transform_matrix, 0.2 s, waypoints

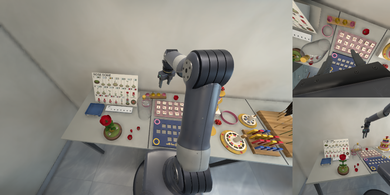R 577 82 311, 4 3 -100, 57 -82 0, 61. Base. Head 6 50. Camera 19 160 824, 63 6 -77, 10 -100 0
matrix: 0.824 0.565 0.038 0.577 0.564 -0.825 0.031 0.082 0.049 -0.004 -0.999 0.311; gripper: 0.061
base: 0.000 0.000 0.000
head: 0.099 0.878

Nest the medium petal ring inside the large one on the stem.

matrix: 0.824 0.565 0.038 0.577 0.564 -0.825 0.030 0.083 0.048 -0.003 -0.999 0.312
base: 0.008 -0.013 0.000
head: 0.108 0.880
